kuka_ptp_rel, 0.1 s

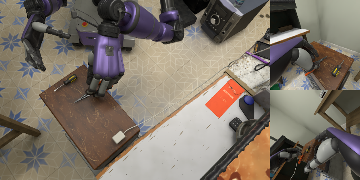R joints 21 -2 -9 140 17 -47 78, 765 -119 664, 52 85 0, 85 -52 -6, 168, tips 26 -19 216, 37 182 218, 7 183 219, -22 184 213, -49 181 180. L joints 83 18 -38 111 20 -97 73, 956 106 691, 30 -38 -88, -92 -35 -17, 28, tips 26 -54 218, 41 -109 219, 11 -109 219, -17 -70 116, -37 -68 104. Torso joints 28. Camera 1284 297 1509, -37 1 -93, -7 100 4

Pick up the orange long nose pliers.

L: PTP_REL {A1 0.63, A2 -0.02, A3 -2.24, A4 1.21, A5 -2.96, A6 -2.37, A7 0.21}
L: GRIP(28.5)
